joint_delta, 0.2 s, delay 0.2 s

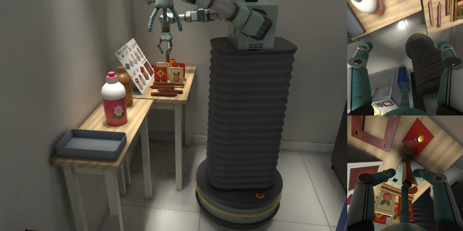R joints 63 69 -66 57 -130 102 -35, 448 -649 894, -1 -2 -100, -98 18 1, 43, tips 0 -32 146, 25 14 147, -25 14 147. L joints 118 22 -89 96 -105 121 -56, 448 68 1202, 0 0 -100, 0 -100 0, 142, tips 0 82 147, 71 -41 147, -71 -41 147. Torso joints 400. Base. Camera 435 1537 1465, -1 -89 -45, -100 2 -2

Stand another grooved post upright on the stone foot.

R559517483528469567482497t500504500i499500499m500500500 L500501500501500500500500 B500500500
